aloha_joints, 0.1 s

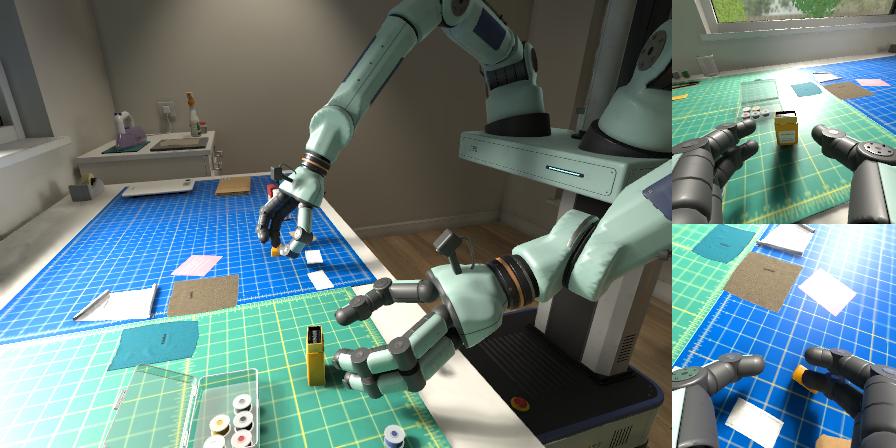R joints -34 76 -31 75 43 11 53, 799 41 30, 52 15 -84, 30 -95 1, 44, tips 0 -34 159, 15 33 160, -15 32 160. L joints 59 64 35 102 -36 -35 67, 746 392 60, 91 -22 -36, -24 -97 0, 71, tips 0 48 177, 15 -46 178, -15 -46 178. Torso joints 531. Camera 858 729 344, -25 -90 -36, -96 28 -2
[1.036, 1.111, 0.614, 1.782, -0.633, -0.611, 1.168, 0.47, 0.000, 0.048, 0.177, 0.015, -0.046, 0.178, -0.015, -0.046, 0.178, -0.595, 1.332, -0.547, 1.315, 0.751, 0.195, 0.918, 0.29, 0.000, -0.034, 0.159, 0.015, 0.033, 0.160, -0.015, 0.032, 0.160, 0.531]

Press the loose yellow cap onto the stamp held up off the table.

[1.035, 1.110, 0.613, 1.782, -0.630, -0.611, 1.166, 0.47, 0.000, 0.048, 0.177, 0.015, -0.046, 0.178, -0.015, -0.046, 0.178, -0.574, 1.277, -0.473, 1.420, 0.769, 0.105, 0.893, 0.30, 0.000, -0.034, 0.158, 0.015, 0.033, 0.161, -0.015, 0.034, 0.162, 0.531]
